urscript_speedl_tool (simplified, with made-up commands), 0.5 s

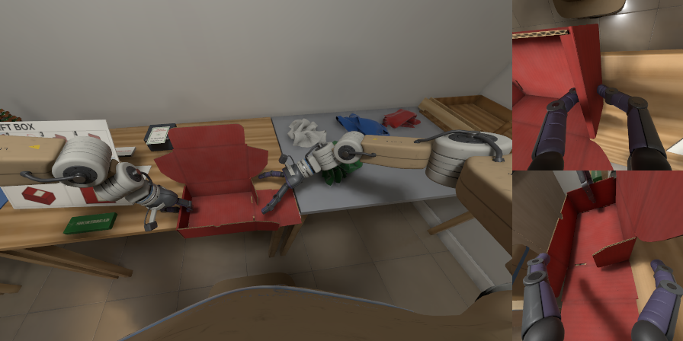R 20 497 307, -82 52 -22, -7 29 95, 126, tips 0 -81 143, 0 88 137. L -243 528 258, 22 96 18, -97 23 -7, 4, tips 0 6 143, 0 -15 146. Base. Head -7 51. Camera 1370, 0 78 63, 100 0 0

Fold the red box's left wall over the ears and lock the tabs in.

right: speedl(in_tool([-0.034, 0.030, 0.012, -0.32, 0.21, -0.47]), a=5)
right: rq_move(11)
right: set_thumb([0.000, 0.011, 0.002])
right: set_index([0.000, -0.030, 0.008])
left: speedl(in_tool([0.000, 0.000, 0.000, 0.00, 0.00, 0.00]), a=5)
left: rq_move(255)
left: set_thumb([0.000, 0.000, 0.000])
left: set_index([0.000, 0.000, 0.000])
set_base([0.000, 0.000, 0.000])
set_head([0.00, 0.00])
